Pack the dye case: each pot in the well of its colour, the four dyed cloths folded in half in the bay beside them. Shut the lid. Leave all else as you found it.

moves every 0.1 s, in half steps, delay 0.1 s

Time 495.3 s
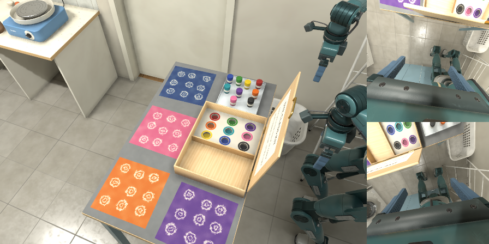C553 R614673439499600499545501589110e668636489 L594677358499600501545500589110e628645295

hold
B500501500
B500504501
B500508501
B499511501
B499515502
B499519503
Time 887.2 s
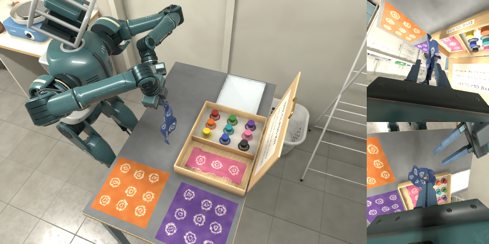C553 R471694425514593533528464589002e393648381 L464708446519561423597500524036e480687558

L541516490494520498500
L536518484494518498500
L525520479496512499500
L518524474
L509522471
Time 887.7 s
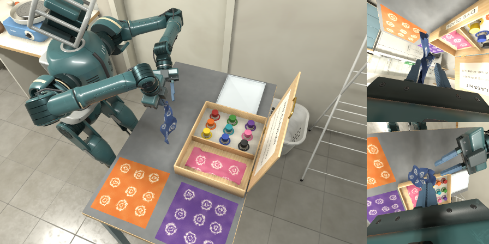C553 R471694426514593533528464589002e393648381 L474712442506558418600499507036e480694561

L504518474
L502514480
L500512485
L501508490
L500504494
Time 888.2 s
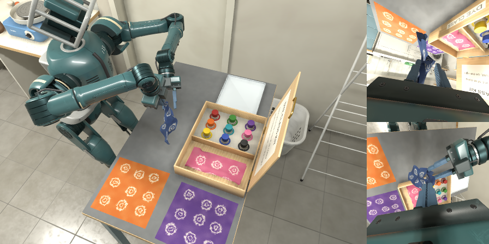C553 R471694426514593533528464589002e393648381 L475717436506557418600499507036e481696555

hold
hold
L500500500500502500488
hold
hold
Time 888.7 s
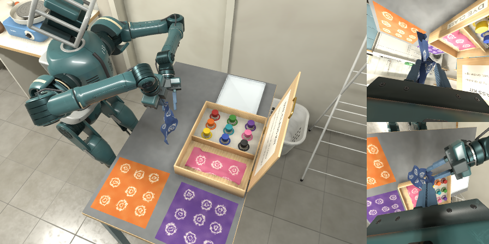C553 R471694426514593533528464589002e393648381 L475718435506557418600499507035e481697555

hold
L500500500500500500490
L500500500500500500488
hold
hold
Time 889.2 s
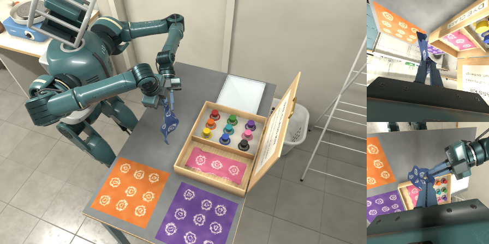C553 R471694426514593533528464589002e393648381 L475718435506557418600499506012e481697555

L500500500500500500494
L500500500500500500494
hold
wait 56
R500500500498498499500
R499500497498496499500 L500498500
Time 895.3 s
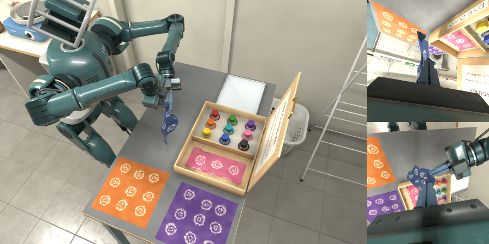C553 R471694426514593533528464589002e393648381 L475718435506557418600499506002e481697555

R499500497499492497500 L499494502500502500500
R499502497500486494500 L499492502500504500500
R499504497499482491500 L501492503500506500500
R497504495499478491500 L501490504500508500500e501490504
R497504495497476491500 L501488504500508500500
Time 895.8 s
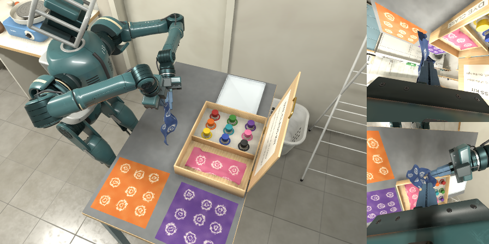C553 R471694425515593533517465592002e393649380 L475716436503558418600499503002e481696555

R497504495497476491500 L501488504500508500500
R497504495497476491500 L501488504500508500500
R497504495499476491500 L503488505501508498500
R497504495499474489500 L503488505503508499500
R497504495497474489500 L501488504502508501500
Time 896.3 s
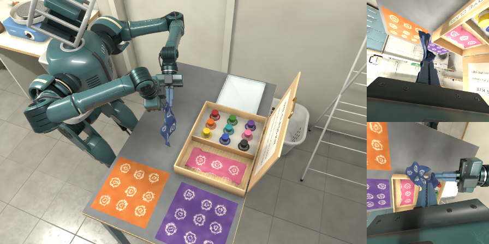C553 R470695423515593534493467594002e392652377 L475713437497558418600499496002e481695556

R497504495497476489500 L499490504500508500500
R497504495497476491500 L501490504500508500500
R497504495497474491500 L503488505502508501500
R497504495497474489500e495506496 L501488504502508501500
R497504495497474489500 L499488504501508498500
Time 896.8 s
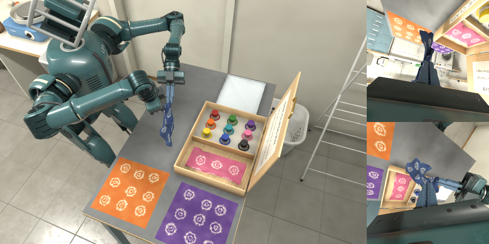C553 R469696422516592535467471590002e392655374 L476710438491559420599499488002e481694556

R497504495497476491500 L501488504501508498500
R497504495497476491500 L501488504500508500500
R497504495499474489500 L501490504502508501500
R497504495499474489500 L501490504502508501500
R497504495497474491500 L501488504500508500500
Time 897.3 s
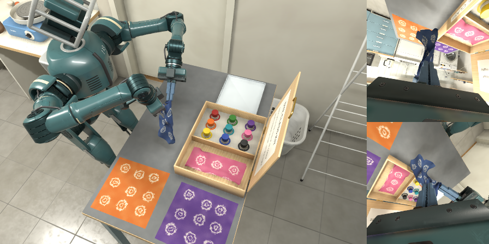C553 R469697421517591537444478580002e390658372 L476707440485560421598499481002e481694556

R497504497497476491500 L501488504500508500500
R497504495497476489500 L501488504500508500500
R495504494497474489500 L501488504503508499500
R497504495497474491500 L501488504502508501500
R497504495497476491500 L501488504500508500500
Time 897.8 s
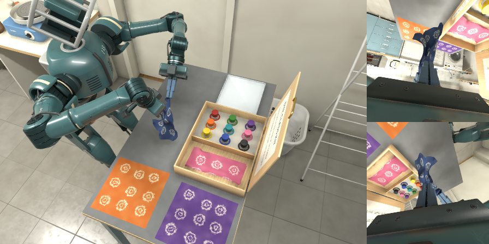C553 R468698419517591538425487565002e390661370 L476704441479561423596499473002e481694555

R497504495499476491500 L501490504500508500500
R497504497499476491500 L501490504500508500500
R497504495499480491500 L501490504501508498500
R497502497499484491500e495500496 L501492504502506501500
R499502497498486493500 L499494502502504501500
